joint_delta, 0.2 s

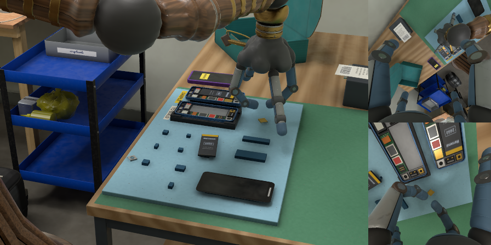R joints 2 75 -86 68 75 -88 44, 727 143 48, -1 0 -100, 93 37 -1, 18, tips 0 -19 163, 145 0 158, 0 19 163, -147 0 157. L joints -38 110 78 82 -109 -103 42, 738 285 449, 0 0 -100, 0 -100 0, 195, tips 0 110 179, 110 0 179, 0 -110 179, -110 0 179. Torso joints 338. Camera 794 -1040 629, -19 86 -47, 98 22 1

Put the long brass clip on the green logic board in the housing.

R498499502493496504510501t500500500i501500500m500500500r501500500
